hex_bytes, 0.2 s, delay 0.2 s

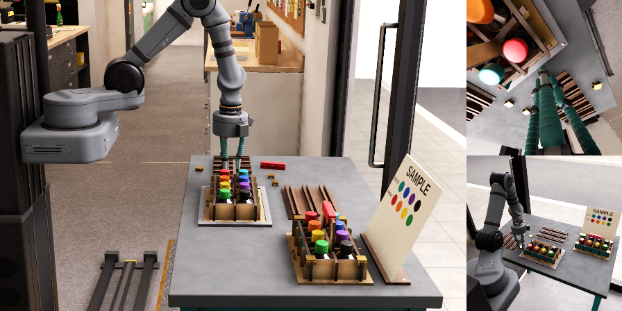R -3 597 1671, -1 100 0, -100 -1 -9, 24. Base. Camera 620, 1 30 95, 100 -2 0

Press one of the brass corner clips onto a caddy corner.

8368236FE8028055C3FFF800800800
